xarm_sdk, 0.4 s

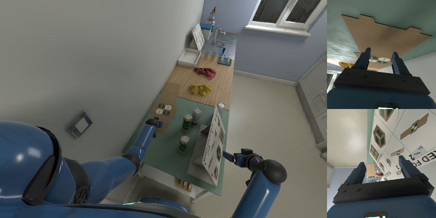R 450 -256 264, 55 17 -82, -30 95 0, 94. L 667 236 37, 62 2 -79, -3 100 0, 60. Base. Camera 104 22 918, 62 19 -76, 29 -96 0
right.set_servo_cartesian([450.0, -256.5, 263.9, 180.0, 35.2, -162.6])
right.set_gripper_position(850)
left.set_servo_cartesian([666.5, 236.2, 37.3, -179.8, 38.2, -177.9])
left.set_gripper_position(542)
base.move(0.0, 0.0, 0.0)

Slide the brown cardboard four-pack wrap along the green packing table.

right.set_servo_cartesian([450.0, -256.6, 263.9, 180.0, 35.2, -162.6])
left.set_servo_cartesian([664.1, 236.7, 19.6, -180.4, 38.0, -178.3])
base.move(-0.1, -0.1, 0.0)
